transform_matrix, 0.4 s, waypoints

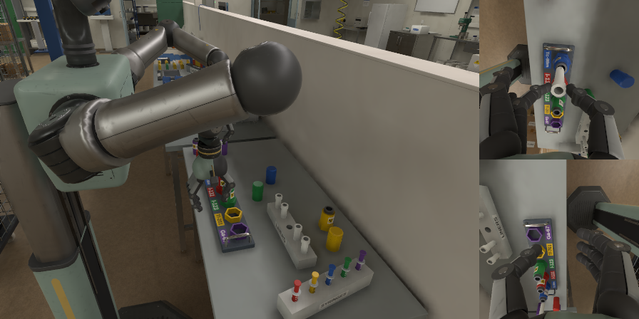R 324 -87 220, 0 0 -100, -100 -7 0, 57, tips 0 -38 145, 23 36 146, 0 37 147, -23 36 146. L 411 307 207, -5 0 -100, 100 3 -5, 20, tips 0 19 144, 23 -78 145, 0 -18 146, -23 -80 144. Base. Camera 248 -739 721, 20 85 -49, 98 -22 2
right matrix: 0.065 -0.998 -0.002 0.324 -0.998 -0.065 -0.002 -0.087 0.002 0.003 -1.000 0.220; gripper: 0.057; thumb: 0.000 -0.038 0.145; index: 0.023 0.036 0.146; middle: 0.000 0.037 0.147; ring: -0.023 0.036 0.146
left matrix: -0.029 0.998 -0.054 0.411 1.000 0.029 -0.003 0.307 -0.002 -0.054 -0.999 0.207; gripper: 0.020; thumb: 0.000 0.019 0.144; index: 0.023 -0.078 0.145; middle: 0.000 -0.018 0.146; ring: -0.023 -0.080 0.144
base: 0.000 0.000 0.000

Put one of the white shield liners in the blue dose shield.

right matrix: 0.065 -0.998 -0.002 0.324 -0.998 -0.065 -0.001 -0.087 0.000 0.002 -1.000 0.220; index: 0.023 0.037 0.146; middle: 0.000 0.036 0.147
left matrix: -0.030 0.999 -0.023 0.412 0.998 0.029 -0.049 0.310 -0.048 -0.024 -0.999 0.196; gripper: 0.005; thumb: 0.000 0.009 0.141; middle: 0.000 -0.002 0.140; ring: -0.023 -0.080 0.145
